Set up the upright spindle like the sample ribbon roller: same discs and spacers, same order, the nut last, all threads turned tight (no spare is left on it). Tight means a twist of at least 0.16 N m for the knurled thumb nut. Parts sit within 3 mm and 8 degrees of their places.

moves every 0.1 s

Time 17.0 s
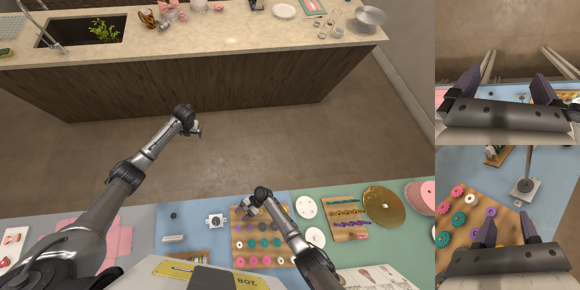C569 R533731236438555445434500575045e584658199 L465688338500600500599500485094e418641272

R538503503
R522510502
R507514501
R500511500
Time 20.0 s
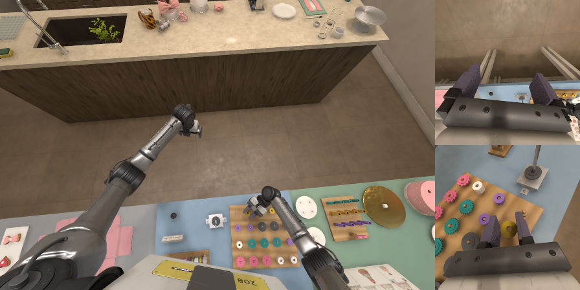C569 R540730236439558446433500575031e588656199 L465688338500600500599500485094e418641272

R473460493503500498500
R469460492503500497500
R469460492502500497500
R470460492502501497500
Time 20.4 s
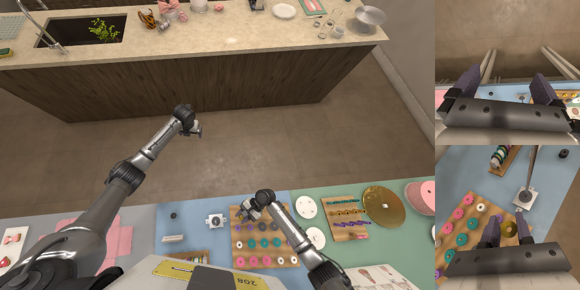C569 R527713233442563448433500575031e591655190 L465688338500600500599500485094e418641272

R470460492503501497500
R469460492503500497500
R469461492503500497500
R468464492503500497500
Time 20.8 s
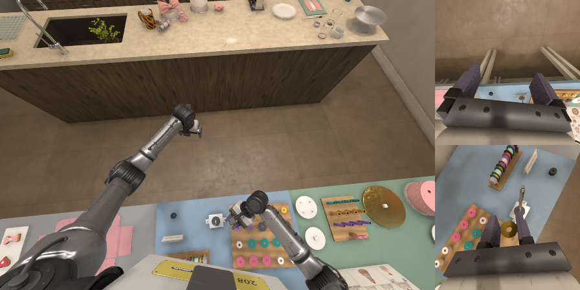C569 R514695229445569452434500575031e588656187 L465688338500600500599500485094e418641272

R466469491502500497500
R463481491
R463493492
R473504493500500500500
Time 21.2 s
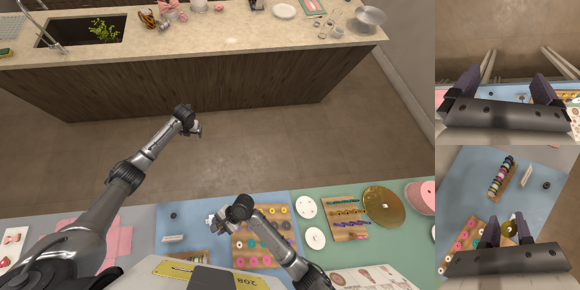C569 R498689226447570453434500575031e579659187 L465688338500600500599500485094e418641272

R484509496
R494507498
hold
R500500500
hold
R500501500
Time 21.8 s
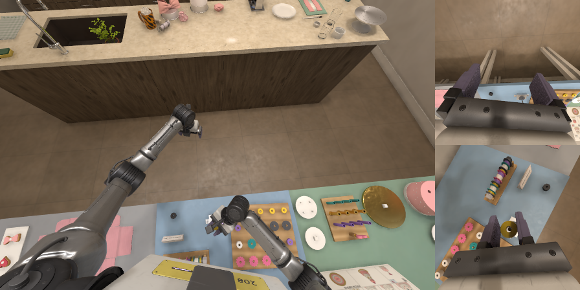C569 R495691225447571453434500575031e575660186 L465688338500600500599500485094e418641272

R500505500
R500510500500499500500
R498510498
R497507498
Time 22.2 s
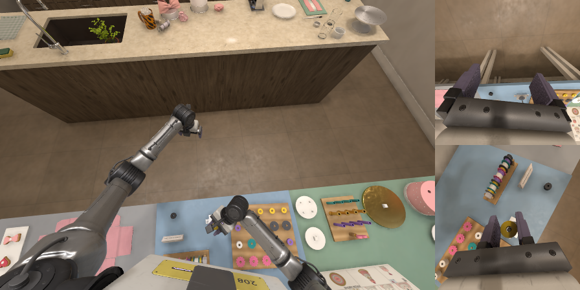C569 R495694224447571453433500575031e575660187 L465688338500600500599500485094e418641272

R498506498
R500506499500500501500
R501505501496500505500
R503505503492500509500
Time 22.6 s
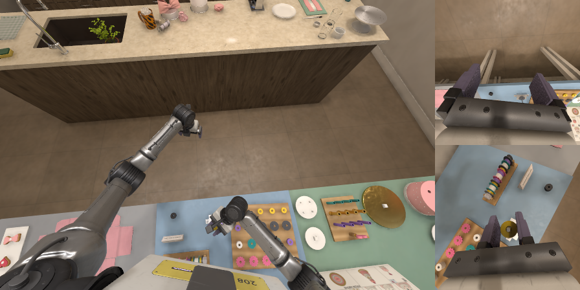C569 R495697224445568451433500574031e575660186 L465688338500600500599500485094e418641272

R504508504491500510500
R503513503493500508500
R501523501496500504500
R501533501
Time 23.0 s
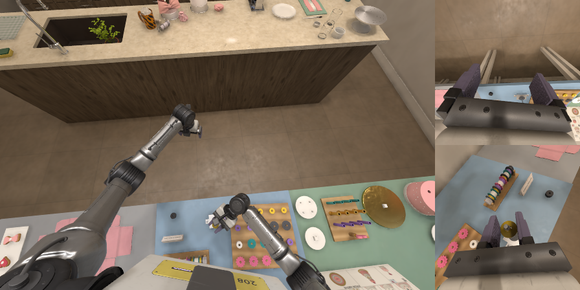C569 R496703225438555444433500574031e574660188 L465688338500600500599500485094e418641272

R500541500
R500545500
R500547500
R500547501
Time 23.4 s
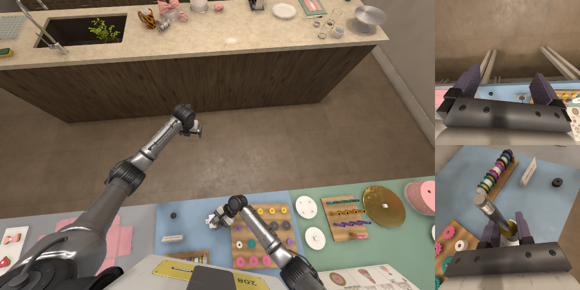C569 R496720225438555444433500574031e569661192 L465688338500600500599500485094e418641272

R500543500
R500538500
R501528500
R501518500501500500510
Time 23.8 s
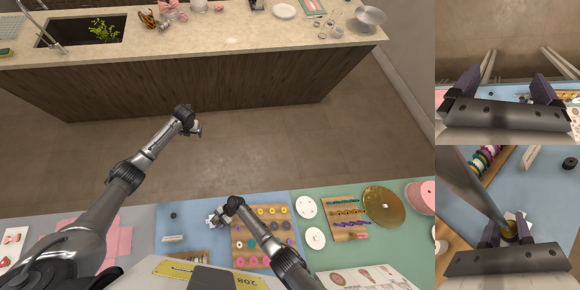C569 R496739225438555444433500574031e562662199 L465688338500600500599500485094e418641272

R501509500500500500507
R500503500
hold
hold
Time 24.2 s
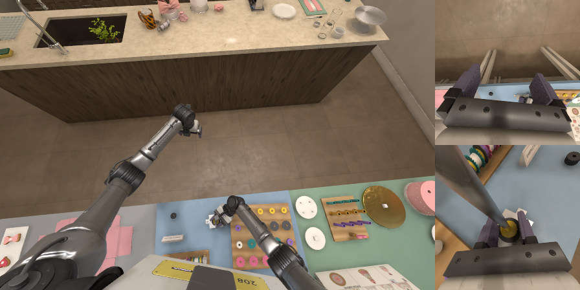C569 R496741225438555444433500574038e560663200 L465688338500600500599500485094e418641272

hold
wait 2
R505496505
R512492510
R521488516
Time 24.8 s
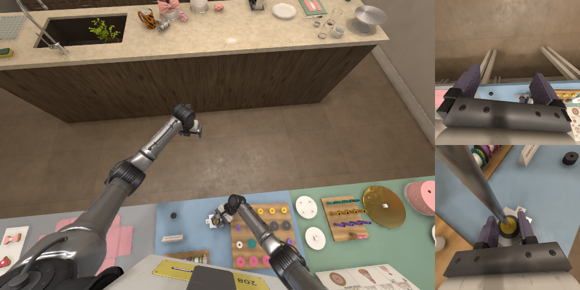C569 R498739227438555444433500574038e562662200 L465688338500600500599500485094e418641272

R528485515500500500523
R534487499
R537491480
R538494468
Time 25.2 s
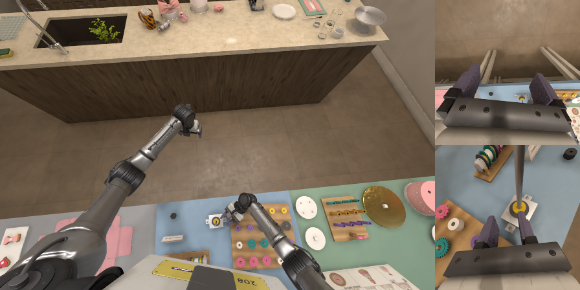C569 R513734227438555444433500574038e574661195 L465688338500600500599500485094e418641272

R537495466
R536495466
R537496466
R537496466
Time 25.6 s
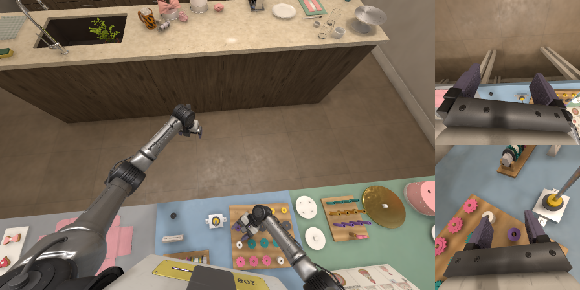C569 R527732214438555444433500575061e587655182 L465688338500600500599500485094e418641272

R537496467
R534499469500500500500
R529504473
R517511483
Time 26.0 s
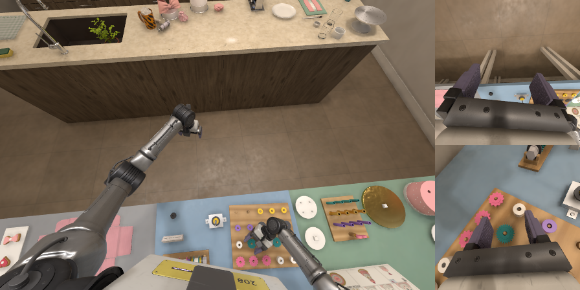C569 R542731200438555445433500575061e597648172 L465688338500600500599500485094e418641272

R506515494
R500511500
hold
hold
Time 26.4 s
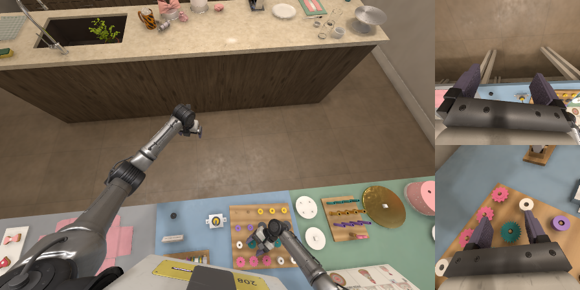C569 R545736197438555445433500575061e596649173 L465688338500600500599500485094e418641272

hold
hold
R500508500
R500516500
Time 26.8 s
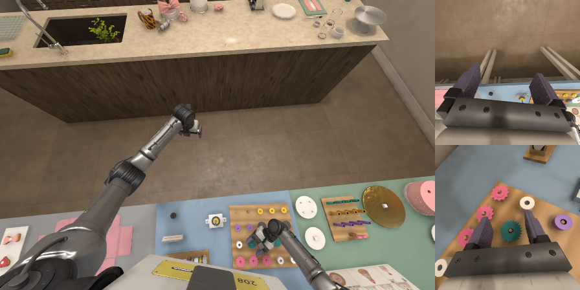C569 R545738197438555445433500575061e595650174 L465688338500600500599500485094e418641272

R499517500
R499515500
R500511500
R500507501
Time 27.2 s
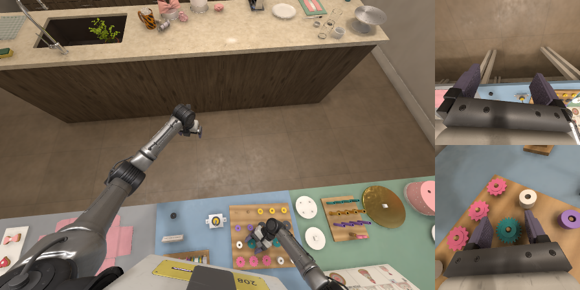C569 R545744197438555445433500575061e591653177 L465688338500600500599500485094e418641272

hold
hold
R500500500500500500482
hold
hold
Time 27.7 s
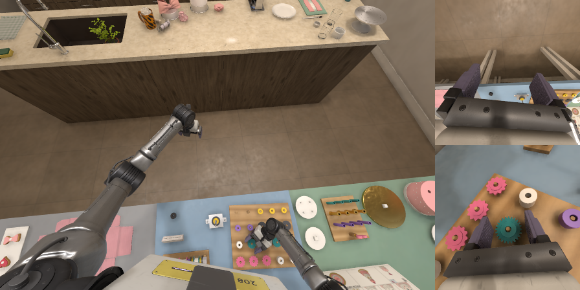C569 R545745197438555444433500575061e590653178 L465688338500600500599500485094e418641272

hold
hold
hold
hold
hold
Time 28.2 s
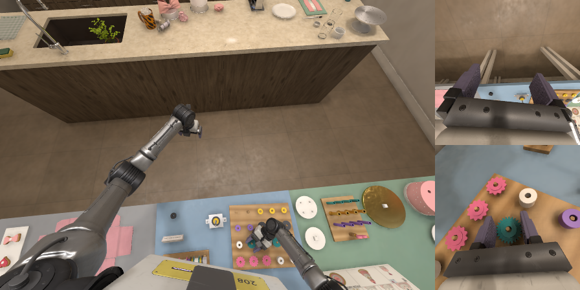C569 R545745197438555444433500575046e590653178 L465688338500600500599500485094e418641272

R500491500
R499480500
R493471504501500499500
R485464508502500498500
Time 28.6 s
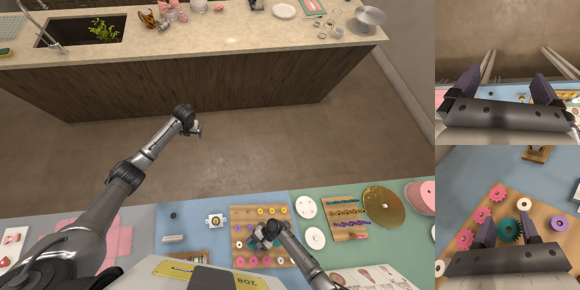C569 R544737198438556445433500575046e595650174 L465688338500600500599500485094e418641272

R476461512502500497500
R471461516503500497500
R468462518503500497500
R468461518503501496500
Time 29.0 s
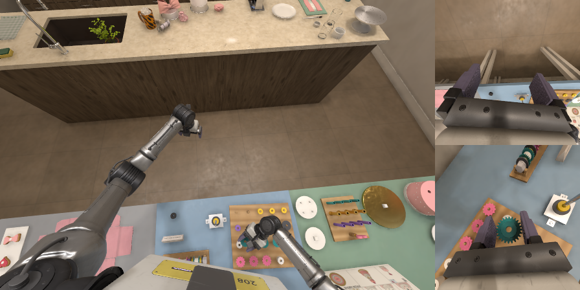C569 R531718205442563448433500574046e597648171 L465688338500600500599500485094e418641272

R468462517504501496500
R468462517504500497500
R468461518503500497500
R468462518503500496500
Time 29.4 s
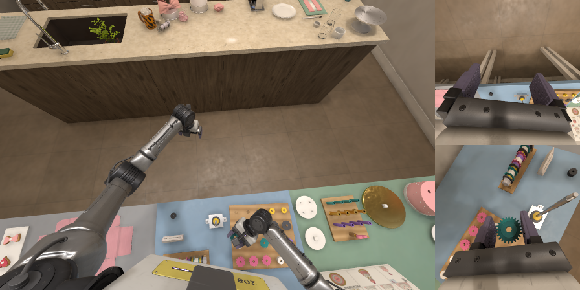C569 R517701213446569452434500575046e593651173 L465688338500600500599500485094e418641272

R467464517503500496500
R466468518503500497500
R464480520502500498500
R464493520
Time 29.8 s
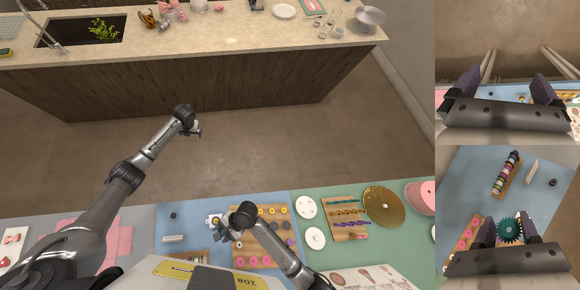C569 R503690220449573455434500575046e581657180 L465688338500600500599500485094e418641272

R473504515
R485509509
R494507504501500500500
hold
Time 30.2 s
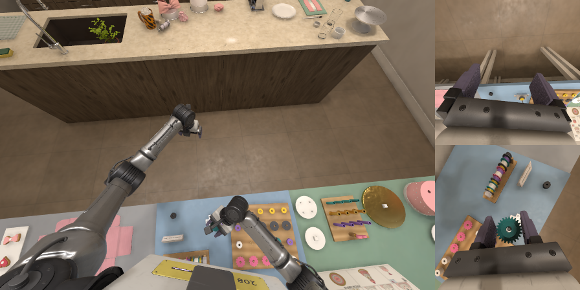C569 R495692225449573455434500575046e574660185 L465688338500600500599500485094e418641272

hold
hold
R501506499
R501511498
R499510497
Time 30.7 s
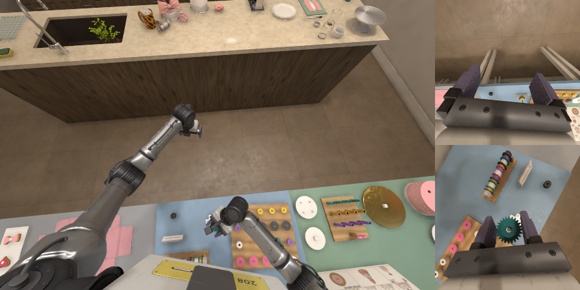C569 R495694225449573455434500575046e574660185 L465688338500600500599500485094e418641272

R497507497
R497506498
R499506500499500501500
R502505502494500506500
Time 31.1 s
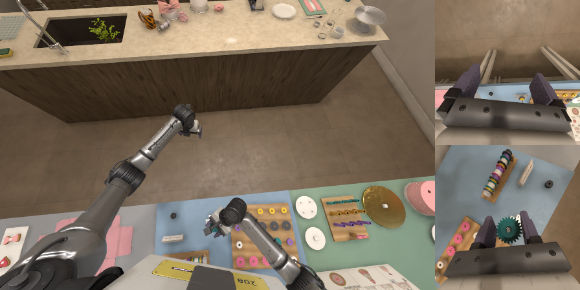C569 R494697224449573454434500575046e573660184 L465688338500600500599500485094e418641272

R503505503490500511500
R503508503490500511500
R503512502492500509500
R502522502495500505500
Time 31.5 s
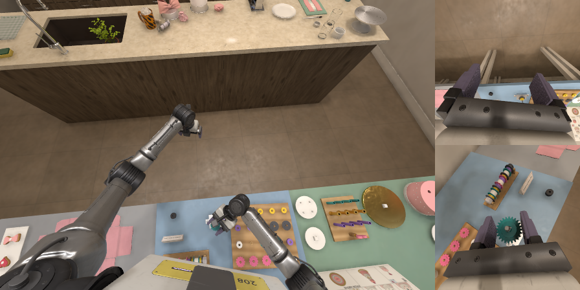C569 R496701225439557445433500575046e573660186 L465688338500600500599500485094e418641272

R500531501498500502500
R499539500
R500544500
R501545500
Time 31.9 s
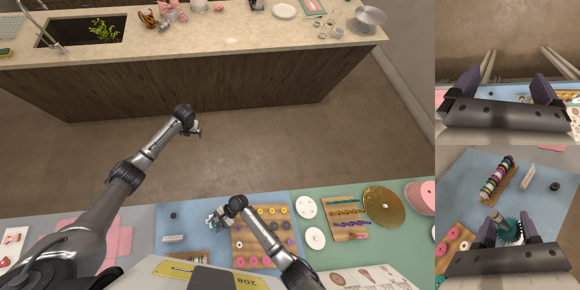C569 R496717225438554444433500575046e569661190 L465688338500600500599500485094e418641272

R501544500
R500541500
R500536500
R500526500
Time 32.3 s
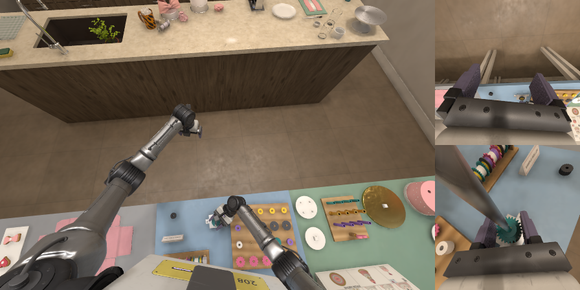C569 R496735225438554444433500575046e562662196 L465688338500600500599500485094e418641272

R500516500501500499510
R501508500501500499508
hold
R500500500500500500500
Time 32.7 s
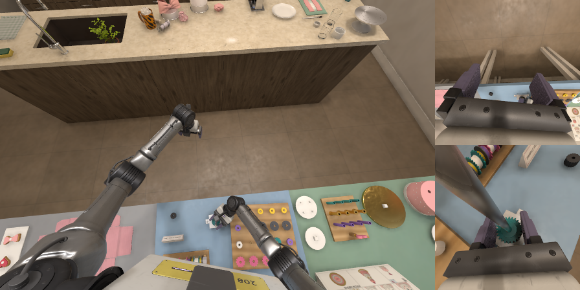C569 R496740225438555445433500575046e560663198 L465688338500600500599500485094e418641272

hold
hold
hold
hold
R506497505
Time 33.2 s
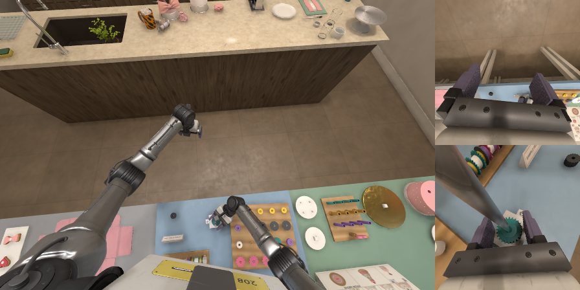C569 R496740225438555444433500575054e560663198 L465688338500600500599500485094e418641272

R512494511
R522490515
R528487512500500500491
R530487493
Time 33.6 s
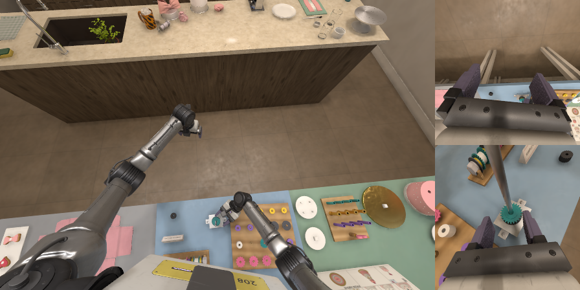C569 R504736230438556445433500575054e567662199 L465688339500600500599500485094e418641272

R528490471
R527492458
R526492457
R526492459
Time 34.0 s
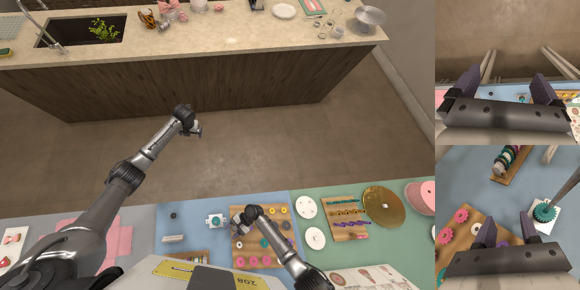C569 R518731213438556445433500575045e579658184 L465688338500600500599500485094e418641272

R525493459
R524497461
R521502466
R512509480
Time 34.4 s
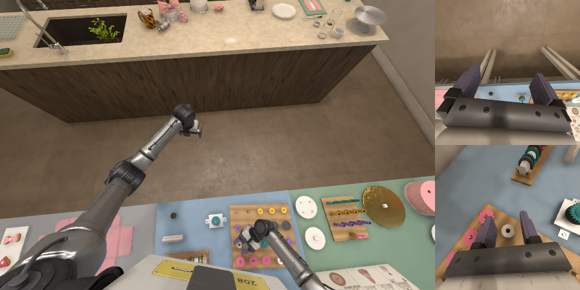C569 R528731197438555445433500575045e589652171 L465688338500600500599500485094e418641272

R504514492
R499510500
hold
hold
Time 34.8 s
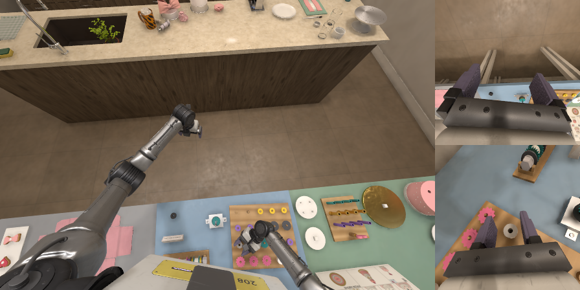C569 R528734196438555445433500575045e588652171 L465688338500600500599500485094e418641272

hold
R500500500
hold
R500502500
R500508500
R500515500
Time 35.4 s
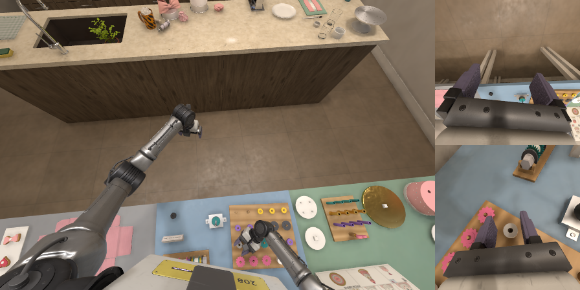C569 R528736196438555444433500575045e587653172 L465688338500600500599500485094e418641272

R500517500
R500515500
R500511500
R501507500
